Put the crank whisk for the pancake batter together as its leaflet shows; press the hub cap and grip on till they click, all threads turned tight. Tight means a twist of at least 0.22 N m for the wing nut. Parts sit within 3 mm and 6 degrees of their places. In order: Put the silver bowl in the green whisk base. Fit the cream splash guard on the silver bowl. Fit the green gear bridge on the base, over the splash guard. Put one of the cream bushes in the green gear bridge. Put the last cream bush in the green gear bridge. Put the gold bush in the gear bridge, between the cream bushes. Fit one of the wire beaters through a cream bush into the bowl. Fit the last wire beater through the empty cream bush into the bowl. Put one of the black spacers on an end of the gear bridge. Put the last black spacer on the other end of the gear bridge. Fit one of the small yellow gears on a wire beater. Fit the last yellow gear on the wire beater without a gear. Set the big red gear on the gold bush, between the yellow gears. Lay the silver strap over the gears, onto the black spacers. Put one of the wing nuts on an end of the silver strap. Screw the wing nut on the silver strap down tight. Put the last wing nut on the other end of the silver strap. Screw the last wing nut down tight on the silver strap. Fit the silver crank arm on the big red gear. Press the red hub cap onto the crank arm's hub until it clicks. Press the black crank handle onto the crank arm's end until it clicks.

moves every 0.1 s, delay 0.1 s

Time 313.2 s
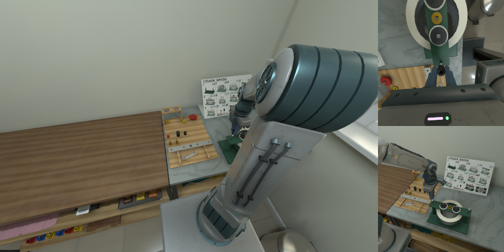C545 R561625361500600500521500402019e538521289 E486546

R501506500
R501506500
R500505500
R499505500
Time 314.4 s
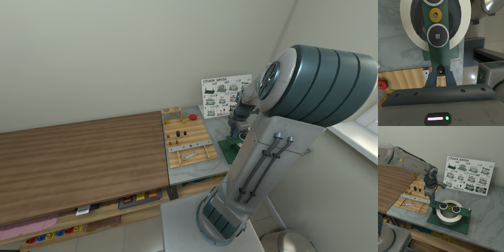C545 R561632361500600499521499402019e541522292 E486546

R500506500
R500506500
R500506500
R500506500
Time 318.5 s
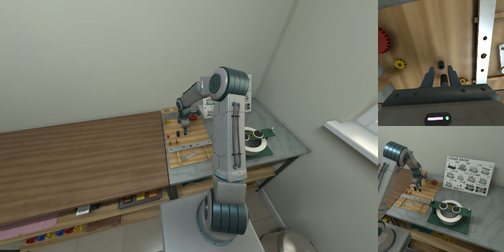C545 R495662398501600500515500401033e530547340 E486546

R500500500
R500505500
R500513500499500500500
R500518500
R500518500
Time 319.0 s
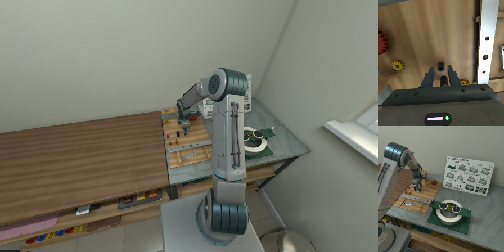C545 R495665398501600499515499401033e529548342 E486546

R500512500
R500506499
R500501500500500500478
hold
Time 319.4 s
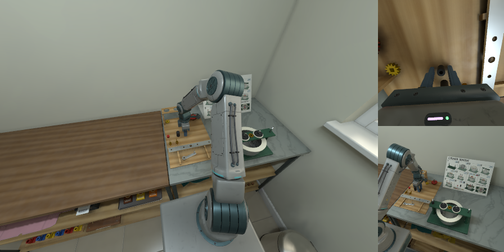C545 R495670398501600499515499401028e529551344 E486546

hold
hold
R500494500
R500484500
R508475498
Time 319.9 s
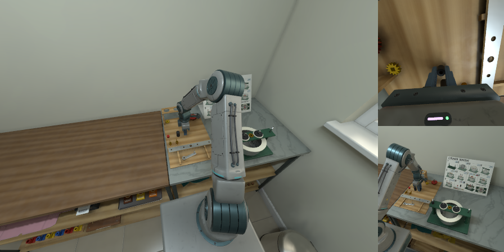C545 R495668398501600499515499401019e529551343 E486546

R524472496
R539472493e526481477
R549474491500499500500
R554476491
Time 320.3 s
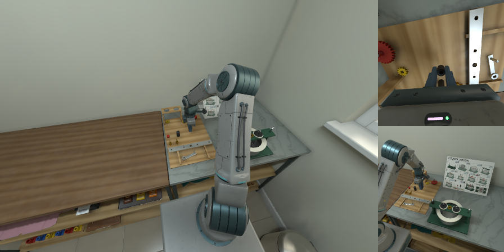C545 R506657396501600499515499401019e534544336 E486546

R555477491500499500500
R556478490
R556479490499499500500
R556480490e522490476
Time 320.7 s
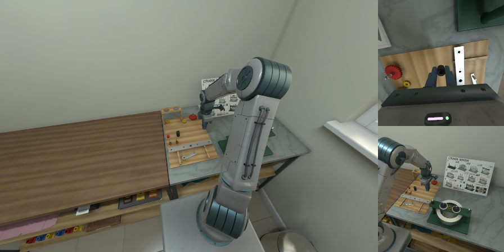C545 R529647392500600500517500401019e544536325 E486546

R556480491500499500500
R558481490
R557481490
R557482490499499500500
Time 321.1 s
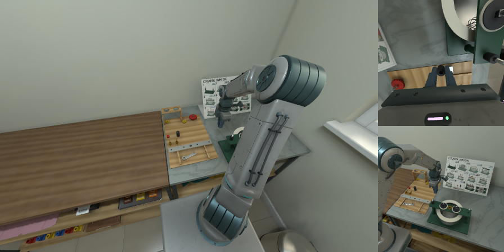C545 R550640388500600500518500402019e552533315 E486546

R557483491
R557483490500499499500e517500486
R557483490
R558484490500499500500
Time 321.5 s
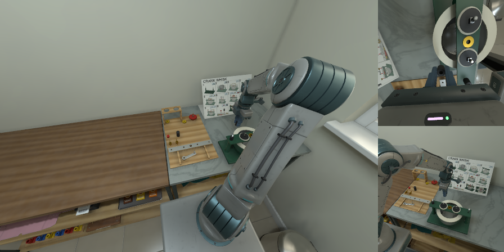C545 R576632382500600499519499402019e558532308 E486546

R558485491
R558486490
R558486489500499499500
R557489490e523510496
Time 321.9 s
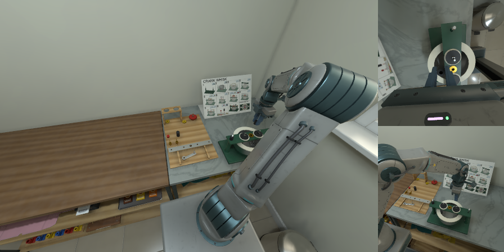C545 R600625378499600499520499402019e565533305 E486546

R555492491
R544499492
R526507495
R511509498
